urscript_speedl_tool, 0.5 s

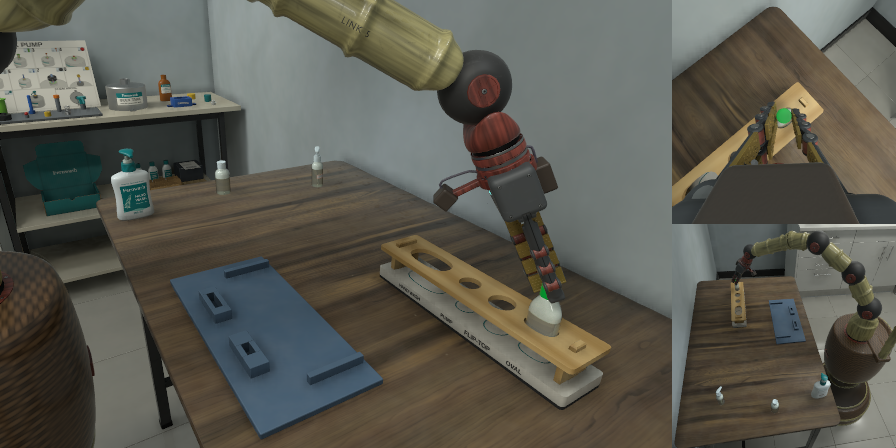R 290 326 545, 47 88 -6, -11 -1 -99, 23. Base. Camera 465, 1 41 91, 100 -2 0

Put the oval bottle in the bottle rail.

speedl(in_tool([-0.012, 0.000, 0.020, 0.00, 0.00, 0.00]), a=5)
rq_move(218)
set_base([0.000, 0.000, 0.000])
